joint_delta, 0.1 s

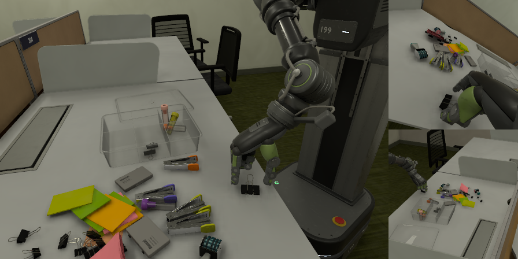R joints 96 -14 50 53 -96 -65 122, 579 113 31, 8 18 -98, 72 -69 -7, 32, tips 16 18 113, 17 82 113, 6 50 70, -12 46 63, -26 44 58. Torso joints 653. Camera 912 377 381, -52 -70 -49, -79 61 -3

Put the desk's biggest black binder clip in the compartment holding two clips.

R484497488491493518505499t500500500i500500500m500500500r500500499l500500500
